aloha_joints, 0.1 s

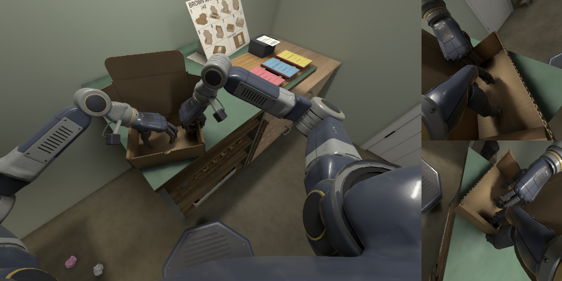R joints 31 75 -72 93 79 -83 -35, 479 -65 854, 19 -24 -95, 2 97 -24, 9, tips 15 36 123, 24 61 124, 6 60 123, -10 43 56, -22 41 51. L joints 42 73 -79 94 96 -71 -38, 458 70 836, 1 -1 -100, -10 100 -1, 62, tips 14 -2 124, 23 -76 125, 6 -83 125, -10 -41 65, -21 -39 59. Torso joints 447. Base. Head -14 54. Camera 100 -18 1298, 56 -14 -81, -25 -97 0
[0.738, 1.277, -1.378, 1.633, 1.672, -1.242, -0.663, 0.65, 0.014, -0.002, 0.124, 0.023, -0.076, 0.125, 0.006, -0.083, 0.125, -0.010, -0.041, 0.065, -0.021, -0.039, 0.059, 0.539, 1.308, -1.259, 1.631, 1.382, -1.457, -0.619, 0.09, 0.015, 0.036, 0.123, 0.024, 0.061, 0.124, 0.006, 0.060, 0.123, -0.010, 0.043, 0.056, -0.022, 0.041, 0.051, 0.447, 0.000, 0.000, 0.000, -0.251, 0.950]

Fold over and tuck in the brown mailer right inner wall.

[0.740, 1.268, -1.390, 1.627, 1.667, -1.245, -0.676, 0.64, 0.015, -0.008, 0.125, 0.024, -0.085, 0.126, 0.006, -0.086, 0.125, -0.010, -0.041, 0.064, -0.022, -0.039, 0.059, 0.532, 1.307, -1.260, 1.623, 1.385, -1.453, -0.623, 0.00, 0.018, 0.063, 0.112, 0.022, 0.052, 0.121, 0.006, 0.050, 0.118, -0.010, 0.043, 0.056, -0.021, 0.041, 0.051, 0.445, 0.000, 0.000, 0.000, -0.248, 0.949]
